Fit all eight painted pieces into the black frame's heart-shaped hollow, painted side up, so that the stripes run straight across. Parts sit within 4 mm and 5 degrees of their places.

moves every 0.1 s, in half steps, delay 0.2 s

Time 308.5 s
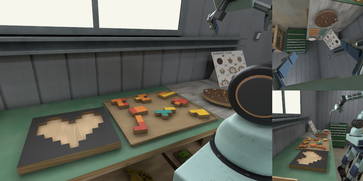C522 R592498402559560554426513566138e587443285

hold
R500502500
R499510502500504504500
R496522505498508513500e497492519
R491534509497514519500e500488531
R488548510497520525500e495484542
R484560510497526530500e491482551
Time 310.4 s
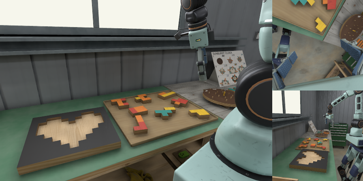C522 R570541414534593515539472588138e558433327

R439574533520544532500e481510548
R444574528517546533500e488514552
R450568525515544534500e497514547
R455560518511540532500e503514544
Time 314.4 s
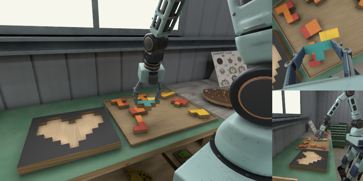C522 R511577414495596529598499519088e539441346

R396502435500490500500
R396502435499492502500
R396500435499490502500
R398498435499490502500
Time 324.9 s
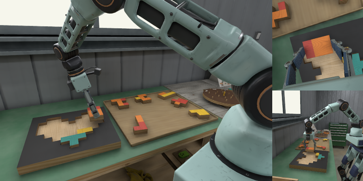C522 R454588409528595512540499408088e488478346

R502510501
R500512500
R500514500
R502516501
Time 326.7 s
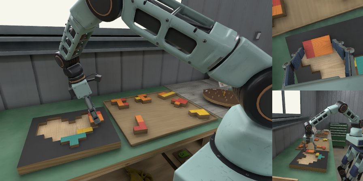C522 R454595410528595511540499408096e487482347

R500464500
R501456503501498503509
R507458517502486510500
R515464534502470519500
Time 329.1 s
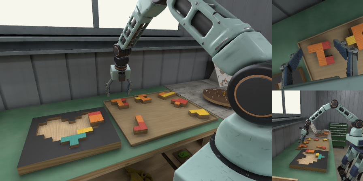C522 R476589463489594533595500533105e522472380

R504538497498500499500
R500528500
R500522500
R500514500500500500474
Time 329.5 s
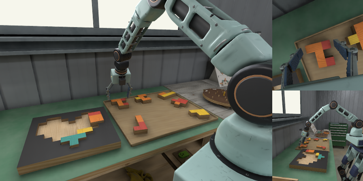C522 R476596463489594532595500533105e521474382

hold
hold
hold
hold
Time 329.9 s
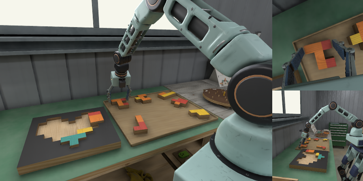C522 R476598463489594532595500532091e520476383

hold
R500498500500500500490
R500488500
R500472500
R500452500
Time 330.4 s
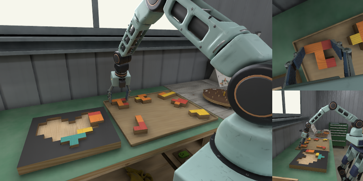C522 R476598463489594532595500532088e520476383

R497440496500498500500
R486440482500488500500
R471446464500474500500e530462484
R453456441500458500500e533464487
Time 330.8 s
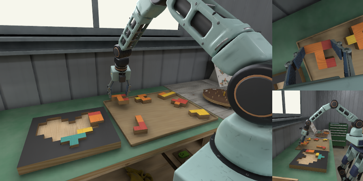C522 R476589463489594532594500533088e522471380

R439464424498444499500e531468486
R431476413498438499500
R429488409497434501500
R429496409497434501500
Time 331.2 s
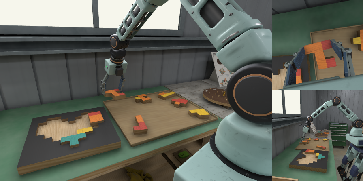C522 R467579451480594528580499560088e528463376

R429498409499436502500
R429500409500436500500
R430502410498434499500
R430504408497434501500
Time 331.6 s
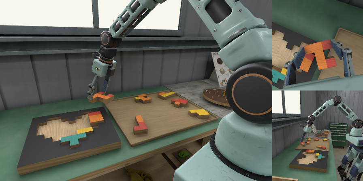C522 R451577430469594515542500591088e532462377

R430506410499436502500
R435512415500440500500
R440518422500446500500
R455526442499458502500
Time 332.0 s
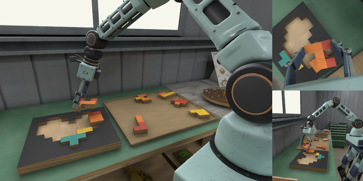C522 R436577410466594498493500600088e529467381

R470530461499472502500
R486530482500486500500
R496526494
R500514500
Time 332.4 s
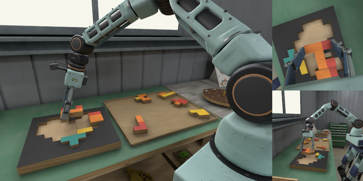C522 R426583397468594487462500592088e522475384

hold
hold
R500504500
R499508502499500502500
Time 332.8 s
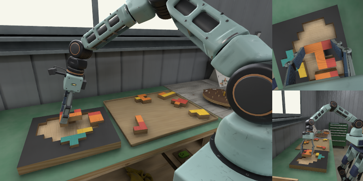C522 R425586397469594487460500592088e521477384

R499510502
R501510503
R500510500
R500512500
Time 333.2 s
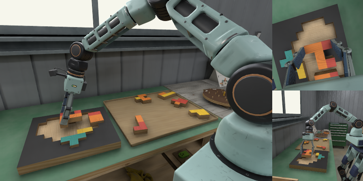C522 R425588397468594486460500592088e521478385

R500512500
R500514500
R499514502
R499514502
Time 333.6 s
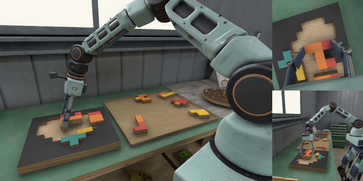C522 R425590397468594486460500592088e520480385

R501512503
R501510503
R500506500
hold
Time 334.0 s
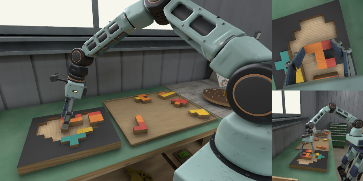C522 R425593397468594486460500592088e520481386

hold
R500502500500500500510
R500502500500500500508
hold
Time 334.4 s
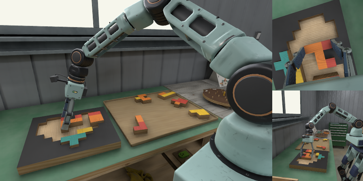C522 R425594397468594486460500592088e519482386

hold
R500492500
R500480500
R500468500
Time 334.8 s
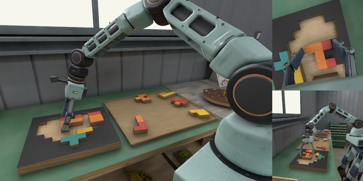C522 R425594397468594486460500592096e519482386

R500458500
R513456502504502500539
R533462505510504498500
R561470508515506496500
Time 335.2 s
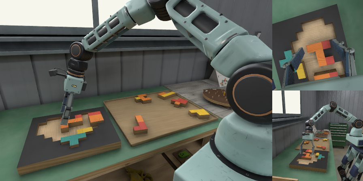C522 R425586397468594487460499592096e521478385

R588476512522508495500
R607482514525510494500
R613488515521510493500
R615494514515510492500
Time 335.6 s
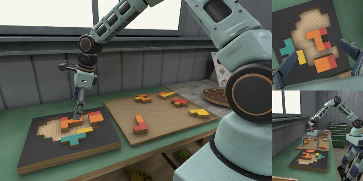C522 R440580399470595502465487593135e528464377

R615498514510508494500
R615500514504508493500
R615500514497508492500e563478493
R614504513490506493500
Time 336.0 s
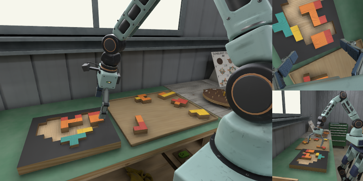C522 R466579402474595514471478593135e538450365

R616508513485504495500
R611516510481504497500
R602524510478504500500
R582534509479504503500
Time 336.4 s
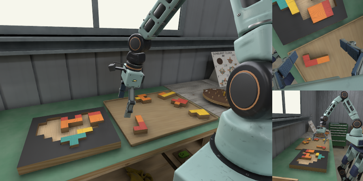C522 R491580405478597508475486596135e553447366

R561546508483502503500
R534544503491500500500
R513534500
R503520499
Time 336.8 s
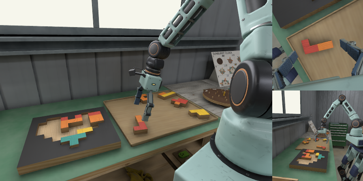C522 R507588407476597495476499597135e569453374

R500508500500502500500
hold
R500500500
hold
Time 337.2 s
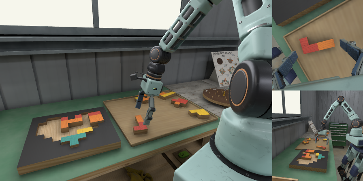C522 R508592407476597495477500597135e569456377

R500506500
R500518500500498500500
R500528500
R502532501
R502526501
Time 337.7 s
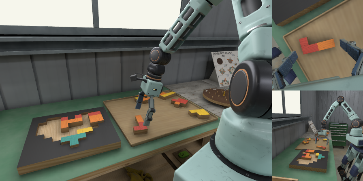C522 R508594407476597494477500597135e569457378

R500518500
R500510500500500500474
hold
hold
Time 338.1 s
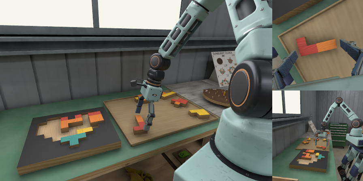C522 R508599407476597494476500597135e567460382

hold
hold
hold
R500492500501500498490
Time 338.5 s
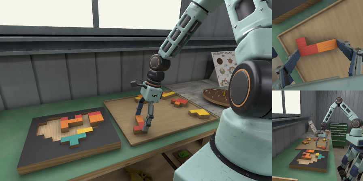C522 R508600407476597494476500597118e567460382

R500480500
R498464499500500500500
R500448500
R496440500499508502500
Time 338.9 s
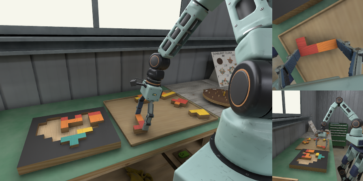C522 R508598407477597495476500597118e567459381

R485442499500520500500
R469452500500538500500
R454462502500556500500
R445472504500568500500
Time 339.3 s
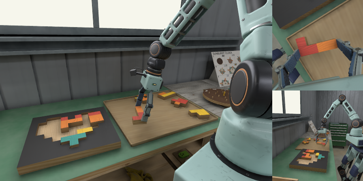C522 R507586407476597497484499599118e568452372

R441480502500572500500
R442488505500572500500
R442494505501572503500
R443498503502574501500
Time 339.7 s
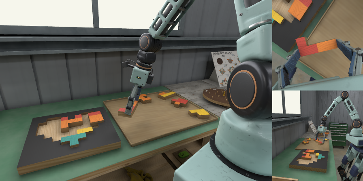C522 R496579407478597507531500595118e555445363

R442500500502574501500
R440500500502574501500
R444500501500574500500
R444498501500574500500
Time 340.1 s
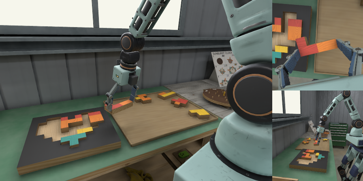C522 R483579408485597519576500565118e537445355

R442500500502574501500
R443500499502572501500
R442500500502574501500
R444500501501574503500e437542492
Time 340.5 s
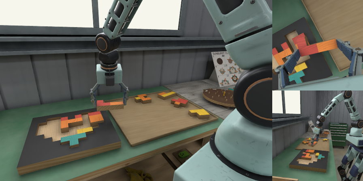C522 R471579409497597524599499514118e519450348

R444500501501572503500
R445502502500572500500
R443506499500572500500
R443510499501570503500
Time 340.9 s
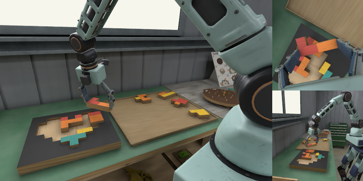C522 R459579409510597522591500459118e504459346

R451514500501564503500
R459520502501554503500
R469528500502540501500
R482530500502522501500
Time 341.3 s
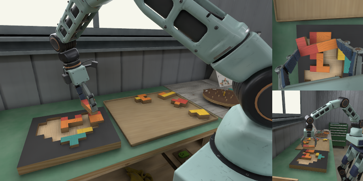C522 R447581409520597514558499418118e492474348

R493528501
R499520502499502502500
R502510501
hold
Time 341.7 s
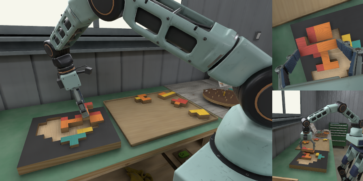C522 R442587409523597510541500409118e487483350

hold
hold
R501506498
R501512498
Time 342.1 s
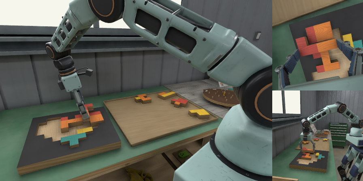C522 R442588409522597510540500408118e487483350

R501514498
R500512500500502500500
R500510500
R502510501
